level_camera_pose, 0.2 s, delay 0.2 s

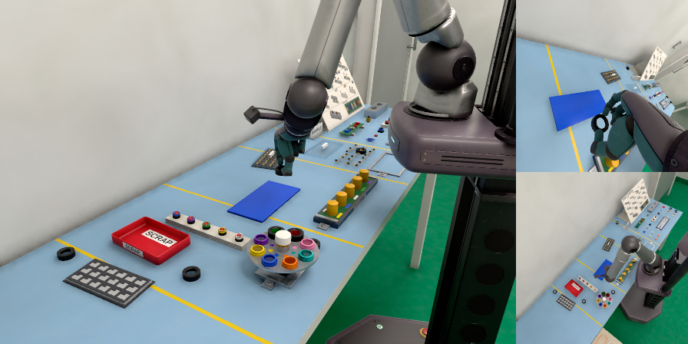R 59 390 886, -1 100 4, -15 -4 99, 18, tips 17 24 107, 18 68 108, 6 44 63, -10 42 56, -22 42 51. Base. Camera 517, 0 41 91, 100 0 0
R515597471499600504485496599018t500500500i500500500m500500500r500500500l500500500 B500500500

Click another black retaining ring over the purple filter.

R505598438499600503467497594002t501510496i502489495l501499501
